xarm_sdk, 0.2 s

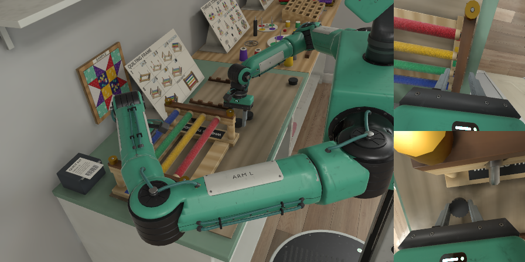R 480 -258 859, 1 19 -98, 100 -4 0, 42. L 646 182 1001, 0 0 -100, 8 100 0, 47. Base. Camera 159 780 1677, 35 -71 -61, -92 -37 -10
right.set_servo_cartesian([480.4, -257.8, 859.5, 179.8, -10.7, 88.0])
right.set_gripper_position(328)
left.set_servo_cartesian([646.4, 181.6, 1001.3, -180.0, -0.2, 175.3])
left.set_gripper_position(361)
base.move(0.0, 0.0, 0.0)

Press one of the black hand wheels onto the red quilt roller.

right.set_servo_cartesian([481.4, -258.1, 875.3, 175.8, -17.9, 102.7])
right.set_gripper_position(251)
left.set_servo_cartesian([646.2, 181.6, 1000.6, -180.0, -0.2, 175.2])
base.move(0.0, -0.1, 0.0)
